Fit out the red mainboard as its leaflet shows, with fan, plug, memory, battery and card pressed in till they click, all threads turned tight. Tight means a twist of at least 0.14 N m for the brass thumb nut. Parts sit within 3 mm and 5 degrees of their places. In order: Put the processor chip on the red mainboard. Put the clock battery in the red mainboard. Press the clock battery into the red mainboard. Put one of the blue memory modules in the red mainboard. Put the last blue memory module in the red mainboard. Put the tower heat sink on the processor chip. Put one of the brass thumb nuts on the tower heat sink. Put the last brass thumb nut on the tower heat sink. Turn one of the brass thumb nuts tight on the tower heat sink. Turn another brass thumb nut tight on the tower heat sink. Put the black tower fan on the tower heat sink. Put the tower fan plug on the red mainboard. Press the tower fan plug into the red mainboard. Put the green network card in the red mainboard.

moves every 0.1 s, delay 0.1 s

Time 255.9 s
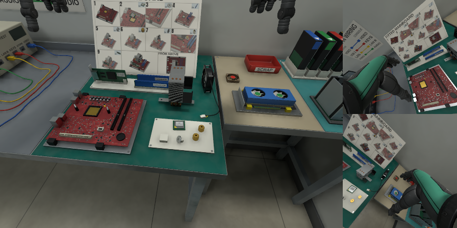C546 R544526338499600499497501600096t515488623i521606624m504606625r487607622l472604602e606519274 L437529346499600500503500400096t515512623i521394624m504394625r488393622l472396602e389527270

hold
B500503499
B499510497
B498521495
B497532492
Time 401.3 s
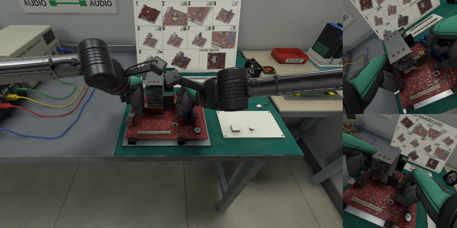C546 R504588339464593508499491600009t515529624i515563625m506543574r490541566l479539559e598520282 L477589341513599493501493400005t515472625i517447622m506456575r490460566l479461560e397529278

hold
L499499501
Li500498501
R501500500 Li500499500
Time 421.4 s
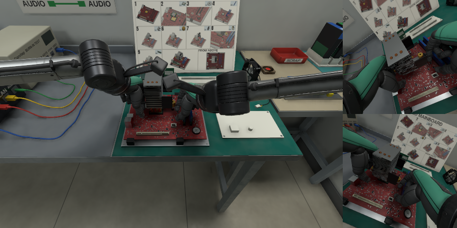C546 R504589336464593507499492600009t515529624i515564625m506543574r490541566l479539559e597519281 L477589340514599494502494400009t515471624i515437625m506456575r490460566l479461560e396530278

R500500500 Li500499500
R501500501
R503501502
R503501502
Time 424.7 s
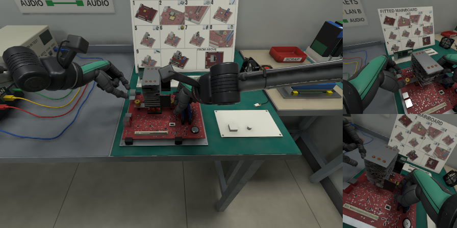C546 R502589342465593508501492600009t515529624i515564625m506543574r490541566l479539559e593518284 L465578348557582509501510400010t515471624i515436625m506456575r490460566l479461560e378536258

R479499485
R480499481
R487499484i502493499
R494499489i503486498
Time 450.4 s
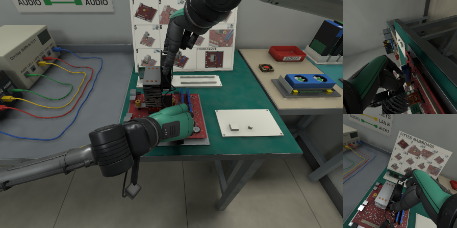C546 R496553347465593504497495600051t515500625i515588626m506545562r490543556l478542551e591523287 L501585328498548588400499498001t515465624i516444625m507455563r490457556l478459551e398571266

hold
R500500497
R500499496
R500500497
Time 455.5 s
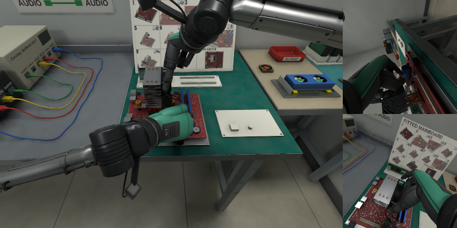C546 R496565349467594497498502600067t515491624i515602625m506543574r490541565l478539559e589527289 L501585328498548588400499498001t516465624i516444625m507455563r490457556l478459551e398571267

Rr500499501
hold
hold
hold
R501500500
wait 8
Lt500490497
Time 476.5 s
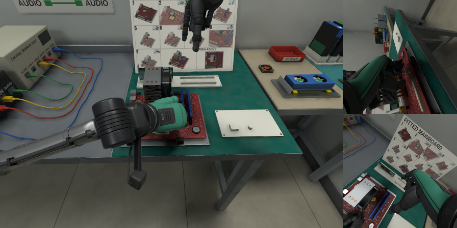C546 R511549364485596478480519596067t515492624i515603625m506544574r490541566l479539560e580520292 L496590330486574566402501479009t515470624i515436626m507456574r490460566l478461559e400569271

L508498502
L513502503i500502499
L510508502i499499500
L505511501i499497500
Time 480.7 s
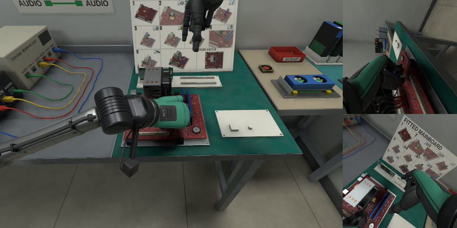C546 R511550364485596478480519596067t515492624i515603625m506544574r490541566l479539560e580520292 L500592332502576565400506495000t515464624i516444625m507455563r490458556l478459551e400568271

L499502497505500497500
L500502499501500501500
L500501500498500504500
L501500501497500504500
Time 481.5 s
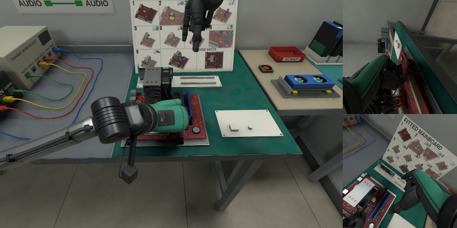C546 R511550364485596478480519596067t515492624i515603625m506544574r490541566l479539560e580520292 L500593331502574567400507496000t515464624i516444625m507455563r490458556l478459551e398570268

hold
Lt502485495i503515494m500500501r500499500
Lt501493497i501506497m499499503r500501502l500500502
Lt500503500i499496500m499500506r500501505l501503505
Lt500506500i499493500m500501506r500502509l500502505
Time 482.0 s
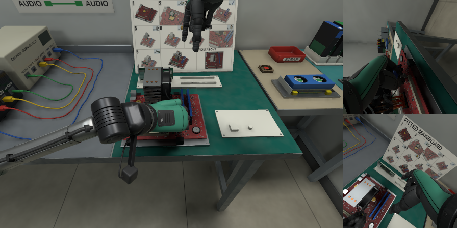C546 R511550364485596478480519596067t515492624i515603625m506544574r490541566l479539560e580520292 L500593331502574567400507496001t515464624i516443625m506455565r490459558l478459552e398570268

Lt500507500i499493500l500501503
Lt500505500i499496500m500500502l500500502
Lt500502500m500500502l501500502
Lm500500502
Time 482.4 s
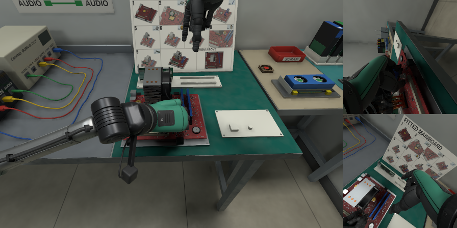C546 R511550364485596478480519596067t515492624i515603625m506544574r490541566l479539560e580520292 L500593331502574567400507496010t515471624i515436625m507456570r490460565l478461557e398570268

Lt500499500m500500502l501500502
Lm500500502
Ll500500501
Lm500500502
L500498499
L500497499m500501501
L501496499500495502500
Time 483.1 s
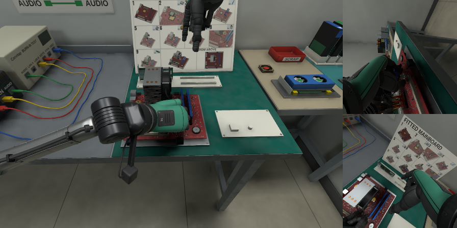C546 R511550364485596478480519596067t515492624i515603625m506544574r490541566l479539560e580520292 L500593331502574567400507496010t515470624i515436625m507456574r490460566l479461559e398570268

L503494498500486506500
L504492498500484507500
L502491499
L498494498500497501500
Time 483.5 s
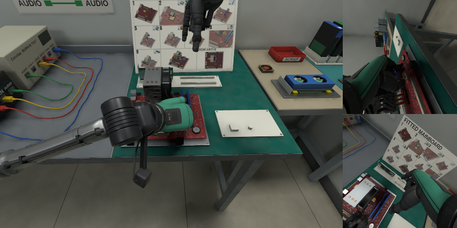C546 R511550364485596478480519596067t515492624i515603625m506544574r490541566l479539560e579520292 L500590330486574566402500479009t515470624i515436625m507457574r490460566l479461559e405571273

L494497496
L492499496
L492500498e492495497
L494501500
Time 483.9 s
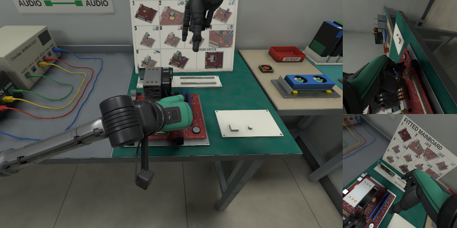C546 R511550364485596478480519596067t515492624i515603625m506544574r490541566l479539560e580520292 L498589329485574566402500478009t515470624i515436625m507457574r490460566l479461559e402570272

L496501500
L497501500
L498502500i500501500
L499503500
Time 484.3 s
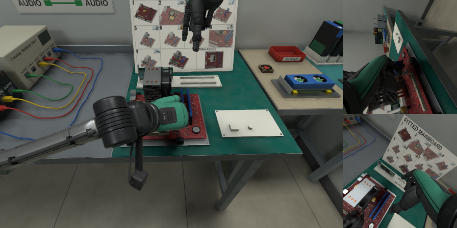C546 R511549364485596478480519596067t515492624i515603625m506544574r490541566l479539560e580520292 L496589329485574566402500478009t515470624i515435625m507457574r490460566l479461559e401570271

hold
hold
Li500502500
L501502501499499500500t500501500i500501500
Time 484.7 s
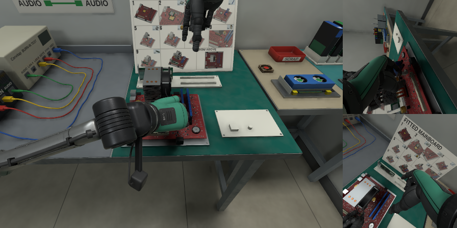C546 R511549364485596478480519596067t515492624i515603625m506544574r490541566l479539560e580520292 L496589329486573566402500479010t515470624i515435625m507457574r490460566l479461559e401570271

L505500502499497500500t501490498i502512497m500500499r500500499l500500499
L507501503500495501500t503474490i505527489m500500497r500500497l500500498
L507504503500494501500t505461480i508538479m500500497l501500497
L505506502500494500500t504470483i506529482m500500497r500500497
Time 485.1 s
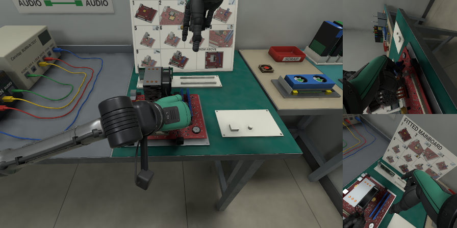C546 R511549364485596478480519596067t515492624i515603625m506544574r490541566l479539560e580520292 L498589330483574565403500475000t516460621i517446623m507457573r490460565l478461558e404571272

L502508501500494500500t503480490i504522488m500500497r500500497l501499497
L501509501499496500500t503487495i503516493m500500497r500500497
Lt503494499i501509497m500500497r500500497l500500498
Lt503501502i500503500m500500497r500499497l500500498
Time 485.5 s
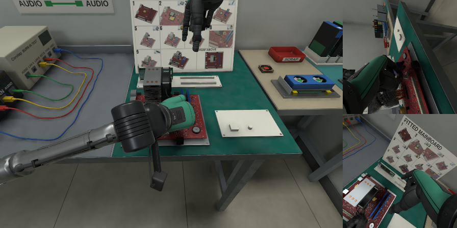C546 R511549364485596478480518596067t515492624i515603625m506544574r490541566l479539560e580520292 L499590330478573565406501467000t513456620i517447623m507457569r490460561l479460555e408573274

Lt503502502i500502500m500500497l500500498
Lt503504502i500501500m500500497r500499498l500499498
Lt504501501i501504499m500499498r500499499
Lt504500501i501505499m500499498l500499499
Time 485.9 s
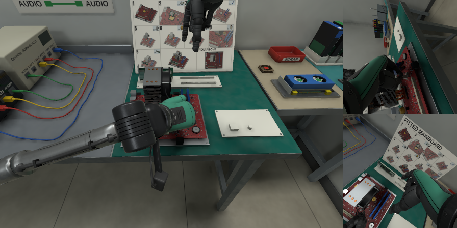C546 R511549364485596478480519596067t515492624i515603625m506544574r490541566l479539560e580520292 L500590330478573564406501467000t512456621i517446624m507456565r490459558l479460552e408573274

Lt504499501r499499499l500499499
Li501505498r499499499
Lt504498500i501506498
Lr500499499
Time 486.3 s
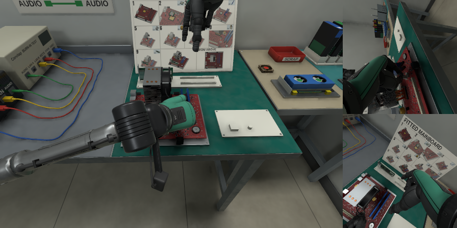C546 R511549364485596478480519596067t515492624i515603625m506544574r490541566l479539560e580520292 L500590330478573564406501467000t511456621i517447624m507455563r490458557l478458551e408573274

hold
hold
L499502501t505500500i501505498
L499498501t504506502i500499500m500501503r500501504l500500502
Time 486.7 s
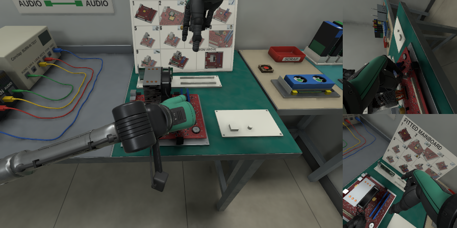C546 R511549364485596478480518596067t515492624i515603625m506544574r490541566l479539560e579520292 L500590330478574564406501467000t511455621i517447624m507455563r490457556l478458551e408573274

L499497501500502501500t504513503i499491501m499501507r500502508l501503505
L500498500500505500500t503515503i498488502m499501509r500501506l501502507
L500499499500508500500t502513502i498489501
L500500500500509500500t501509501i499495500m500500504r500500502l500500504
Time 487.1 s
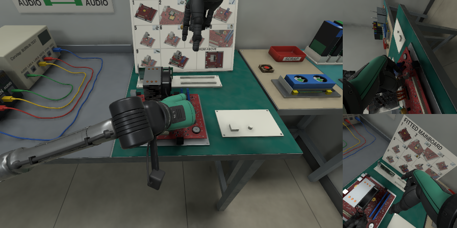C546 R511549364485596478480519596067t515492624i515603625m506544574r490541566l479539560e580520292 L500589330481574565404500472006t515468624i516438625m506457571r490459563l479461557e407572274

L501502500500509500500t501502500r500500502l500500502
L500504501500507500500t500499500r500500502
L499506500500506499500
L499506500500505499500r500501501
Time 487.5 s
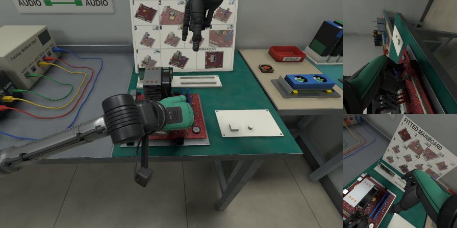C546 R511549364485596478480519596067t515492624i515603625m506544574r490541566l479539560e580520292 L500590330489574567401500484011t515472625i515435625m506457574r490459565l479461560e403570272

L499504500500503500500
L500501500
hold
hold
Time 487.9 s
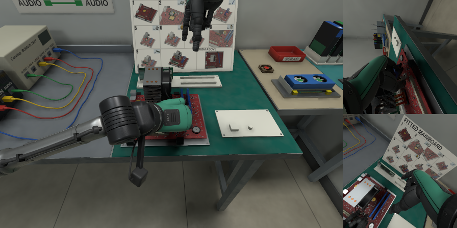C546 R511549364485596478480519596067t515492624i515603625m506544574r490541566l479539560e580520292 L500591330491574567401500487011t515472625i515435625m506457574r490460566l479461560e402570271

hold
L498500499t500497500i500501501
L497500499t499494500i500504501
L497500499t500495500
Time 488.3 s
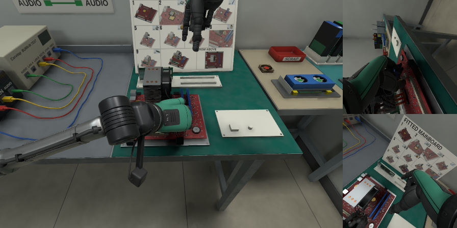C546 R511549364485596478480519596067t515492624i515603625m506544574r490541566l479539560e580520292 L499591330491574567401500487010t515470625i515435626m506457574r490460566l479461560e402570271

Lt500495500i501507500
L499499499t500495500i501507500
Lt500495500i501507500
L500500500t500498499i500504499
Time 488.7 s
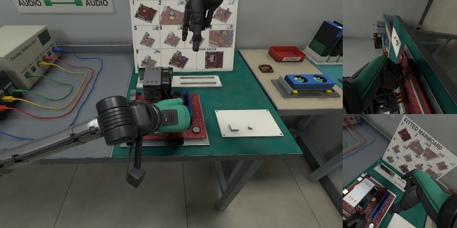C546 R511549364485596478480519596067t515492624i515603625m506544574r490541566l479539560e580520292 L499591330491574567401500487001t515465625i516441627m506457574r490460566l479461560e401570271

Lt500494498i501508497m500500499r500500499l500500499
Lt501489496i502512495m500500497r500500497l501500497
Li502511496
Lt501488496i502511496m500500497r500500497l501499497
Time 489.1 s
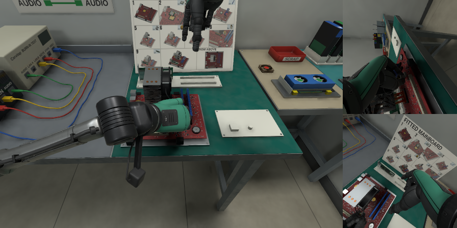C546 R511549364485596478480519596067t515492624i515603625m506544574r490541566l479539560e580520292 L499591330491574567401500487000t515465625i516444626m506457572r490460564l479461558e401570271

Lm500500497r500500497
L500499499500501499500i502512496m500500497l500500498
L499498499500505494500m500500497r500500497l500500498
L498498500500508491500
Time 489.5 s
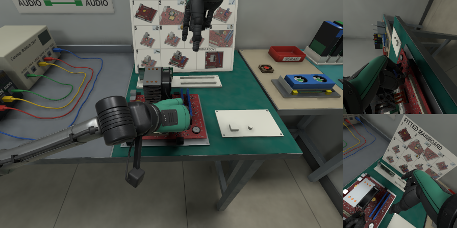C546 R511549364485596478480519596067t515492624i515603625m506544574r490541566l479539560e579520292 L499591330496574567401503490000t515464624i516443626m506456568r490460560l479460554e399570269

L500498501495506498500m500500497r500499497l500499498
L504498503489503507500
L506499503488502510500m500500497l500499498
L504501503490501509500r500499499
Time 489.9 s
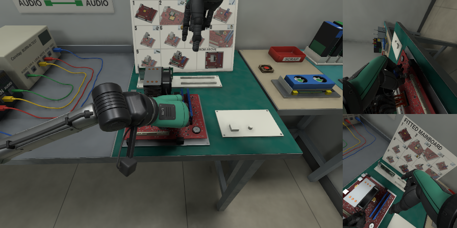C546 R511549364485596478480519596067t515492624i515603625m506544574r490541566l479539560e580520292 L500591330497580559400500496000t515464624i516443626m506456565r490459558l478459553e400567272

L502501502494501506500
L502500502m500499498r500499499
L502500502
L502500502501499499500
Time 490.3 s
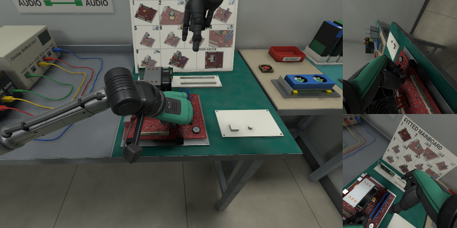C546 R511549364485596478480519596067t515492624i515603625m506544574r490541566l479539560e580520292 L501592331492584553400493497000t515464624i516443626m506455563r490458556l478459551e405565277

L500501500506499495500r499499499
L498501498511499491500
L497502496512499489500
L497502496511500489500
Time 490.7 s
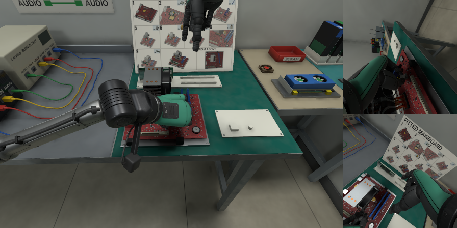C546 R511549364485596478480519596067t515492624i515603625m506544574r490541566l479539560e580520292 L501592331500577563400504495000t515465624i516444626m506455562r490457556l478459551e400568271

L498502497508500492500e487505484
L498501498505500497500
L500501499501500501500
L500501500498500504500
